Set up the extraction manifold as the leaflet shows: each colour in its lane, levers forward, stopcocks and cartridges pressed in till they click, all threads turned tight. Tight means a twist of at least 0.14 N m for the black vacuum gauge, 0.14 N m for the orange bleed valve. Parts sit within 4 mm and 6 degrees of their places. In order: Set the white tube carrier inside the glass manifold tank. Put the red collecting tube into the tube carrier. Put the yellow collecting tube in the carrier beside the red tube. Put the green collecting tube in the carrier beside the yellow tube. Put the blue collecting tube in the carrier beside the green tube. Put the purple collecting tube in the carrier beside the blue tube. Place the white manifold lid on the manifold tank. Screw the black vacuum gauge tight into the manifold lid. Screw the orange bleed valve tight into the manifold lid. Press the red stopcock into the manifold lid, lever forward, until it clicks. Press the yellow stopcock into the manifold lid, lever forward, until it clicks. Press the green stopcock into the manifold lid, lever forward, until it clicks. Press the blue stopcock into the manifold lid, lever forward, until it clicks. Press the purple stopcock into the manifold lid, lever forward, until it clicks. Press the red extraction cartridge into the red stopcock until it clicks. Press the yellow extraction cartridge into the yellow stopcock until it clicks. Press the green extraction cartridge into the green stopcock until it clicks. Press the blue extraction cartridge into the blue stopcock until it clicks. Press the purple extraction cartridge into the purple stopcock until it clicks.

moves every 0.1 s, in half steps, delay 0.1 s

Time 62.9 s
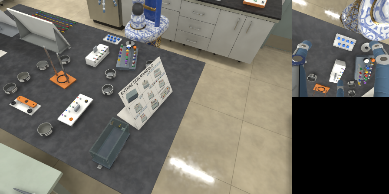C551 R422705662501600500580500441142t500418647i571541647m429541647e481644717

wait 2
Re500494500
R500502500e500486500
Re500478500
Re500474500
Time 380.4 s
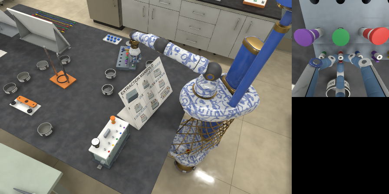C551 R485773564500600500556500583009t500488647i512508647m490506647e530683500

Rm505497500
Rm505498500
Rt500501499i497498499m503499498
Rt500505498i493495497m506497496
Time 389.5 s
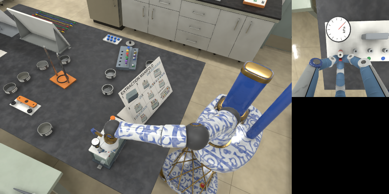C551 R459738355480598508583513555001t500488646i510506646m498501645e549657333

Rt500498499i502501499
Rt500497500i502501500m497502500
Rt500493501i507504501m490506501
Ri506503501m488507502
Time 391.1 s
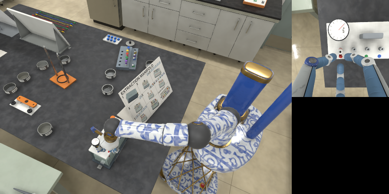C551 R459733355479598508583513555022t500481647i516510646m484510646e550654334

hold
hold
hold
R494498501499500494500t500503500i498499500m502499500
R491496504496500489500t500505500i496498500m504497500
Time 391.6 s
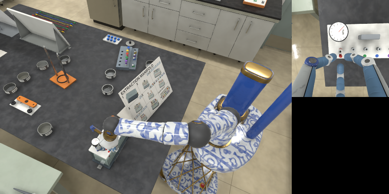C551 R459732355480598508583512555022t500481647i516510646m484510646e549655335

R487496507495500487500t500505500i496498500
R489496506495498487500t500505500i496497500m504497500
R489496504493498487500t500505500i496497500m504498500
R489496504493500487500t500505500i496497500m504498500
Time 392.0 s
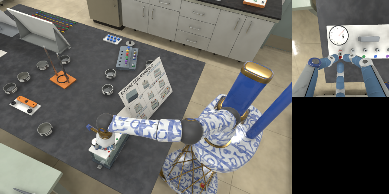C551 R457731356490599505583506555010t500488647i512507647m488507647e542659341

R487496507493500487500t500505500i496498500m505498500
R489498506496498489500t500505500i496498500m505497500
R493504506496498493500t500504500i496498500m505497500
R498508502497500496500i495497500
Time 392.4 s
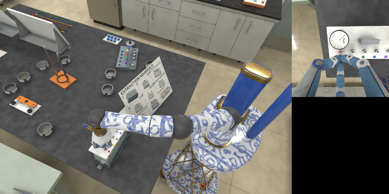C551 R455731357499600501583500556001t500493647i508505647m493505647e536663347

R500510500t500505498i495497497m506496497
R500510498t500506497i494496496m507496496
R500506500
R500502500t500507497i492495496m508495495
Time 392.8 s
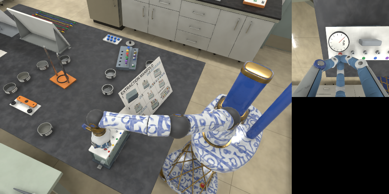C551 R454733357500600500583500555000t500494647i507504647m494504648e536664348

Rt500511495i488493493m513492492
Rt500512493i486491491m515491490
hold
R500506500
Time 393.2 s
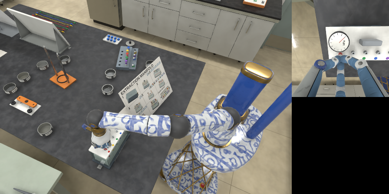C551 R454733357500600500583500555000t500495647i506504647m494504647e535664348

R500510500t500512494m514491491
R498512500
R498516500
hold
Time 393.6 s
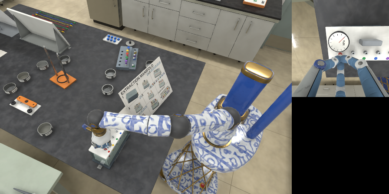C551 R454733357499600500583501555000t500495647i506504647m494504647e535664347

hold
hold
R498496500
R498476500t500511494i487492491
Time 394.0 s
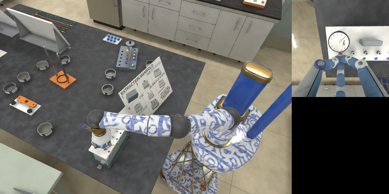C551 R455733357500600500583500555000t500495647i506504647m494504647e535664348

R500454500500494500500t500506496i492495494m508494494
R502444502500486500500t500496498i502500497m498500497
R498458502500464500500t500489499i508504499m491504499
R496478503500440500500t500489500i508505501
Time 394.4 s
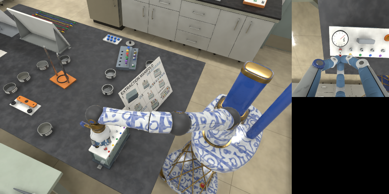C551 R454724357500600500575501566004t500490646i509505645m492505645e536661350

R496490503500430500500m493504501e495502507
R496496503502428500500
R496500501502434500500
R496500503500444500500i501500500
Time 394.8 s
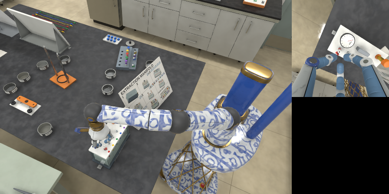C551 R453723358500600500533500595019t500482647i515509647m485509646e535661352

R498500502500466500500
hold
R500500500500498500500
hold
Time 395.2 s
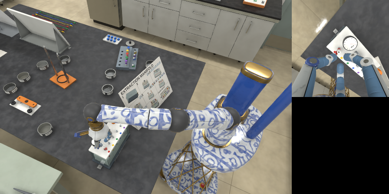C551 R453723358500600500517500598019t500482647i515509647m485509646e535661353

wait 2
B498498496
B496494490
B492489483
B489484476
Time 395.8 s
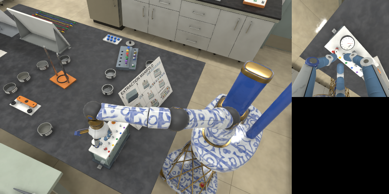C551 R452723363500600500520500598019t500482647i515509647m485509646e533661358

B486480469
B483476462
B479473456
B477470451
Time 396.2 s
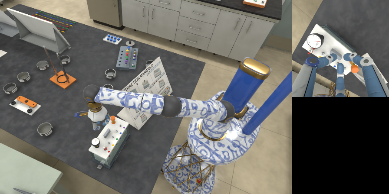C551 R447723390500600500529500596019t500482647i515509647m485509646e527661379

B475467447
B474465444
B472464441
B471463439
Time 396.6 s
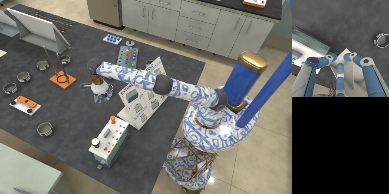C551 R445723435500600500544500590019t500482647i515509647m485509646e521661412

B470462438
B471462438
B471462439
B472463441
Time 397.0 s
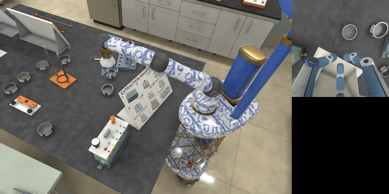C551 R451723486500600500560500580019t500482647i515509647m485509646e522661449

B473465444
B475467447
B477470452
B480473457
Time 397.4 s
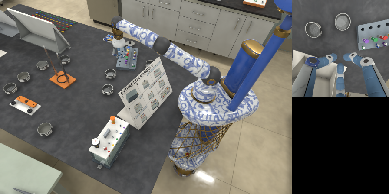C551 R465723530500600500572500569019t500482647i515509647m485509646e529661481

B483476462
B486480469
B489485476
B492489482
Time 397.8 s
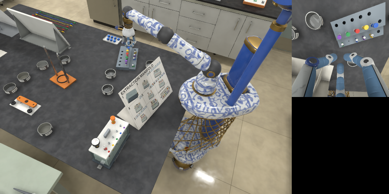C551 R477723557500600500579500561019t500482647i515509647m485509646e535661499

B495494490
hold
hold
hold
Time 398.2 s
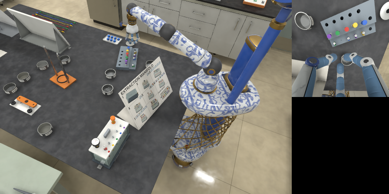C551 R481723563500600500581500559019t500482647i515509647m485509646e536661502

hold
hold
hold
R514506497500476502500
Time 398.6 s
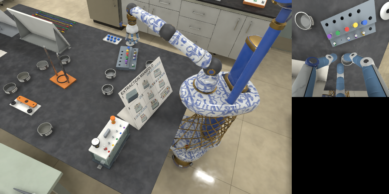C551 R481723562500600500581500559019t500482647i515509647m485509646e536661502

R530512496501452504500
R539514492501438506500
R542516493503432505500
R542516493503430505500
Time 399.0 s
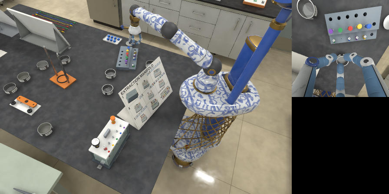C551 R487725562496600500555502584019t500482647i515509647m485509646e540652496

R543516493505430505500
R542516495506430507500
R541516500506430507500
R538516506507430505500
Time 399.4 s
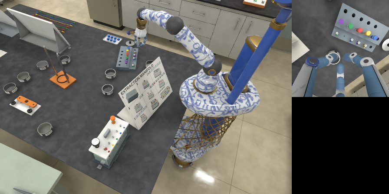C551 R496729560490600501506500600019t500482647i515509647m485509646e547642495

R535516511509430504500e523480512
R525514521509432506500
R512516530509432506500
R502516536511430506500
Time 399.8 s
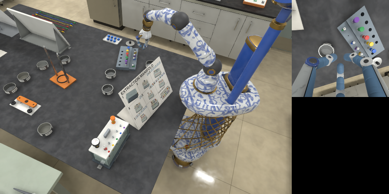C551 R502733564486599501456493589019t500482647i515509647m485509646e551640500

R494516538513430505500
R490516539513432505500
R488516539513432505500
R484516540515432505500
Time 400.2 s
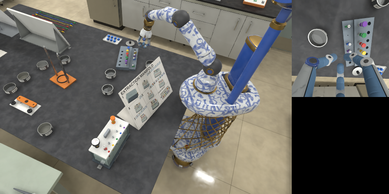C551 R501737572481598501418484555019t500482647i515509647m485509646e553643509

R482516539516432507500
R481516537516432507500
R483516538518432507500
R482516539520432506500
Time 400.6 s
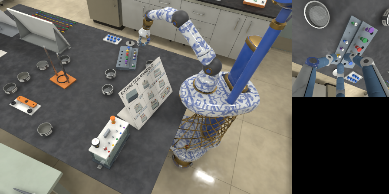C551 R497740580476597501403476505019t500482647i515509647m485509646e554649518

R482516539520432506500
R482518539520434506500
R482518539522434508500
R482518539522434508500
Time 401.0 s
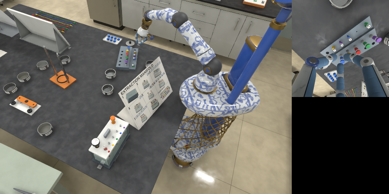C551 R493744589472596501414475455019t500482647i515509647m485509646e556657526

R483524536522436506500e500544531
R486550530519448504500
R488572521515462505500
R495570513509480502500
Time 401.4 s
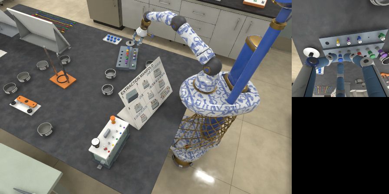C551 R489753595467594502443482420019t500482647i515509647m485509646e556668533

R499556504
R498530498
R500510498
hold
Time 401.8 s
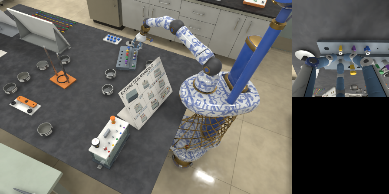C551 R488762597467594502448483417019t500482647i515509647m485509646e555672535

hold
R494518499500504502500
R488536501498506502500
R484542501498504500500
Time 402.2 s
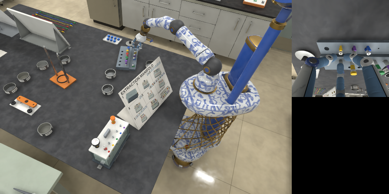C551 R488765596466594503446483418019t500482647i515509647m485509646e554675535

R486538501
R490528500
R494518499
R496508501
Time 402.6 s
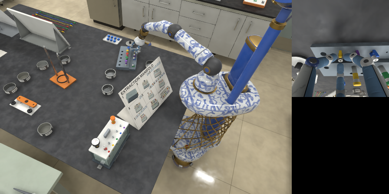C551 R485772597466594502445482418019t500482647i515509647m485509646e553682536

hold
hold
Rt500503500i497498500m502499500
Rt500505500i495497500m504498500
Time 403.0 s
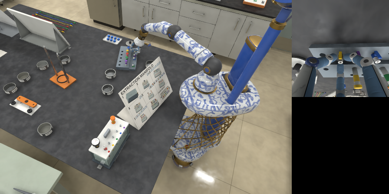C551 R485773597466594502445482418018t500483647i515508647m485509646e553682536

Rt500505500m504498500
Rt500505500i495497500m504498500
Rt500505500i495497500m504497500
Rt500504498i494497497m505497497
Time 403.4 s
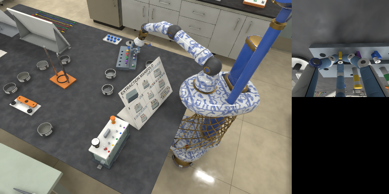C551 R485773597466594502445482418010t500488647i511506648m488507647e553682536

Rt500510494i485492490m514492491
Rt500517489i478487482m522487483
Rt500518488i477487482m523487483
Rt500518489i479487484m522487484
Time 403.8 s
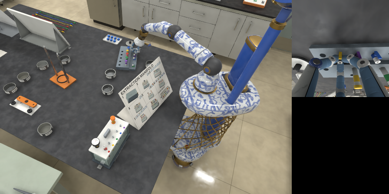C551 R485773597466594502445482418006t500489646i508505646m490506646e553682536

hold
hold
R500486500
R500472500
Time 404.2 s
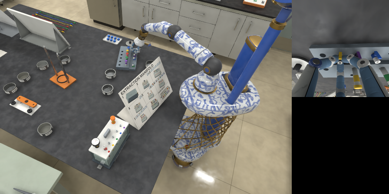C551 R485772597466594502445482418006t500489646i508505646m490506646e553681536

R500454500
R500438500
R502416498
R503402495
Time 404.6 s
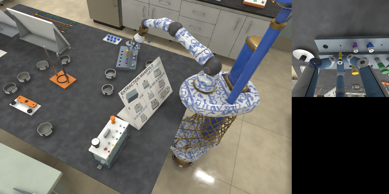C551 R485759597466594503445482418006t500489646i508505646m490506645e554673534

R508400480500502498500
R516410460497504496500
R526432431496506493500
R534454411496506491500
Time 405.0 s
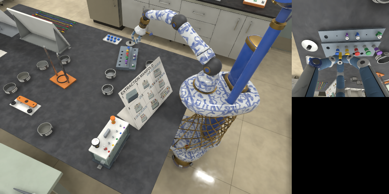C551 R488740589468595503442483420006t500489646i508505646m490506645e557655526

R537466402496506491500e515412427
R539470402496506489500
R538472400496506489500
R538474400496506489500
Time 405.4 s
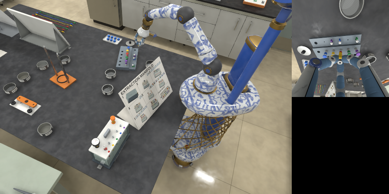C551 R496733568474596503437485423006t500489646i508505646m490506645e562637510

R538474400496506489500i480486485m521487485
R536474398496508489500
R531478395496508489500
R521482395496506489500
